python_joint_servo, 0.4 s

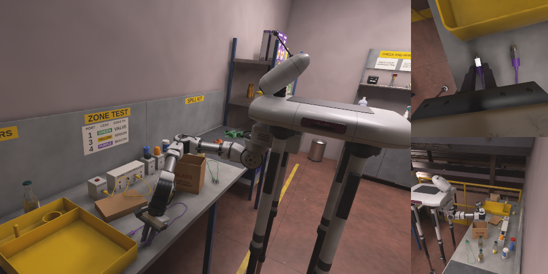R joints -8 90 -98 110 -107 71 -146, 477 481 876, 11 29 -95, 99 -6 10, 18. Torso joints 659. Base. Camera -13 1025 1562, 43 -85 -32, -88 -48 9
arm.servo_j([-0.141, 1.573, -1.708, 1.923, -1.868, 1.238, -2.546])
arm.gripper.move(0.018)
torso.move(0.659)
base.move(0.000, 0.000, 0.000)

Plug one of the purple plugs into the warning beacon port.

arm.servo_j([-0.136, 1.594, -1.686, 1.933, -1.846, 1.252, -2.546])
arm.gripper.move(0.000)
